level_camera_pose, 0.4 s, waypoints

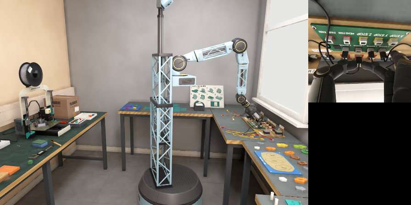R 962 566 1853, 68 74 -1, 8 -6 100, 9, tips 0 -18 159, 30 95 176, 0 14 162, -30 95 176. Base. Camera 635, 0 21 98, 100 0 0
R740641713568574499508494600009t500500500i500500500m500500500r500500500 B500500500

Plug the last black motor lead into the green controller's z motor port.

R740642713568573499508494600000t500511494i500496502m500483490r500496501
